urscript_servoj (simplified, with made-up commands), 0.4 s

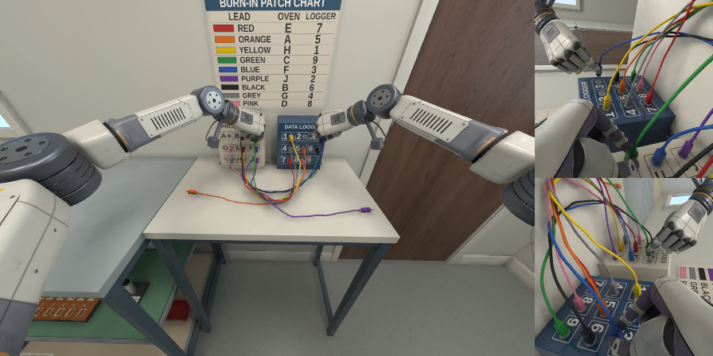R joints 105 40 -93 68 120 -49 -86, 743 -191 155, 71 2 -70, -4 100 -1, 2, tips 16 34 124, 16 57 126, 6 45 63, -11 43 56, -22 42 51. L joints 104 24 -92 64 113 -45 -74, 750 43 154, 71 -5 -71, 8 100 0, 2, tips 16 -35 124, 16 -57 126, 7 -45 64, -10 -43 56, -22 -42 51. Torso joints 520. Base. Head 0 34. Camera 138 0 400, 83 0 -56, 0 -100 0
right: servoj([1.8323, 0.7009, -1.6147, 1.1824, 2.1001, -0.8626, -1.5082])
right: rq_move(251)
right: set_thumb([0.016, 0.034, 0.124])
right: set_index([0.016, 0.057, 0.126])
right: set_middle([0.006, 0.045, 0.063])
right: set_ring([-0.011, 0.043, 0.056])
right: set_little([-0.022, 0.042, 0.051])
left: servoj([1.8202, 0.4240, -1.6045, 1.1204, 1.9639, -0.7809, -1.2932])
left: rq_move(251)
left: set_thumb([0.016, -0.035, 0.124])
left: set_index([0.016, -0.057, 0.126])
left: set_middle([0.007, -0.045, 0.064])
left: set_ring([-0.010, -0.043, 0.056])
left: set_little([-0.022, -0.042, 0.051])
set_torso([0.520])
set_base([0.000, 0.000, 0.0000])
set_head([0.0010, 0.5993])

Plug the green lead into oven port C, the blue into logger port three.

right: servoj([1.8181, 0.6741, -1.6018, 1.1301, 2.1075, -0.8748, -1.5358])
right: rq_move(255)
right: set_thumb([0.016, 0.042, 0.122])
right: set_index([0.017, 0.048, 0.123])
right: set_ring([-0.010, 0.043, 0.056])
left: servoj([1.8108, 0.3988, -1.5929, 1.0656, 1.9778, -0.7954, -1.3280])
left: rq_move(255)
left: set_thumb([0.017, -0.042, 0.122])
left: set_index([0.017, -0.049, 0.124])
left: set_ring([-0.011, -0.042, 0.056])
left: set_little([-0.021, -0.042, 0.052])
set_base([0.000, 0.000, 0.0003])
set_head([-0.0010, 0.5998])
